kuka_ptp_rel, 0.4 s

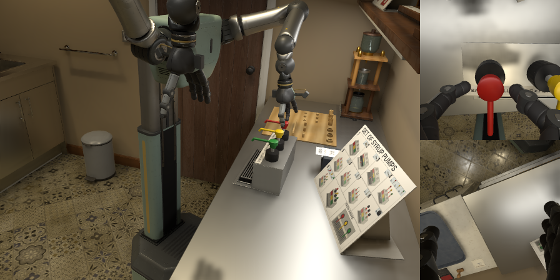R joints -10 139 6 94 -76 48 18, 449 -500 1320, 0 0 -100, 0 100 0, 126, tips 0 -75 145, 23 74 147, 0 74 147, -23 74 147. L joints 112 30 -117 119 -68 2 -86, 482 138 1071, 13 2 -99, 15 -99 0, 48, tips 0 34 145, 23 -102 130, 0 -32 146, -23 -102 129. Torso joints 859. Base. Camera 974 -1141 1626, -51 74 -44, 82 58 3

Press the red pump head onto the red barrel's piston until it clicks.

R: PTP_REL {A1 0.09, A2 -0.07, A3 0.00, A4 0.13, A5 0.00, A6 -0.08, A7 0.08}
L: PTP_REL {A1 5.93, A2 2.34, A3 2.69, A4 3.56, A5 -3.03, A6 8.76, A7 1.37}
L: GRIP(66.4)
L: SET_thumb({thumb_x 0.0, thumb_y 10.3, thumb_z 0.6})
L: SET_middle({middle_x 0.0, middle_y -9.4, middle_z 0.0})
